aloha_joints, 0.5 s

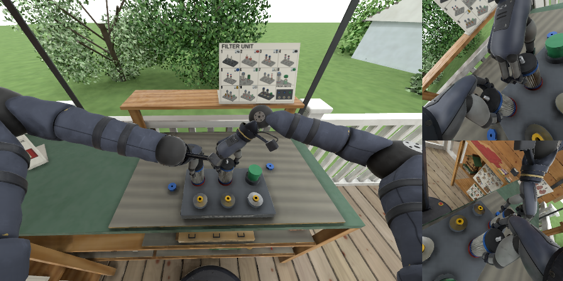R joints 85 34 -87 96 115 -67 -54, 470 -38 976, 1 0 -100, -34 94 0, 48, tips 15 16 124, 24 79 125, 6 79 125, -11 43 56, -22 42 51. L joints 110 36 -116 129 54 -67 95, 461 78 975, 0 -1 -100, -98 17 0, 48, tips 14 -15 124, 24 -78 126, 6 -78 125, -10 -43 56, -22 -42 51. Torso joints 692. Base. Head 3 42. Camera 134 4 1410, 74 4 -67, 5 -100 0
[1.914, 0.620, -2.019, 2.253, 0.942, -1.169, 1.653, 0.50, 0.014, -0.015, 0.124, 0.024, -0.078, 0.126, 0.006, -0.078, 0.125, -0.010, -0.043, 0.056, -0.022, -0.042, 0.051, 1.484, 0.600, -1.516, 1.677, 2.006, -1.164, -0.945, 0.50, 0.015, 0.016, 0.124, 0.024, 0.079, 0.125, 0.006, 0.079, 0.125, -0.011, 0.043, 0.056, -0.022, 0.042, 0.051, 0.692, 0.000, 0.000, 0.000, 0.051, 0.732]

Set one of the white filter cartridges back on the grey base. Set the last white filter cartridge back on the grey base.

[1.952, 0.625, -2.005, 2.257, 0.993, -1.171, 1.634, 0.75, 0.015, -0.003, 0.124, 0.024, -0.090, 0.126, 0.006, -0.090, 0.125, -0.010, -0.042, 0.059, -0.022, -0.041, 0.054, 1.507, 0.600, -1.500, 1.680, 2.021, -1.186, -0.929, 0.77, 0.015, 0.002, 0.124, 0.024, 0.091, 0.125, 0.006, 0.092, 0.125, -0.011, 0.041, 0.060, -0.022, 0.040, 0.054, 0.692, 0.000, 0.000, 0.000, 0.051, 0.732]
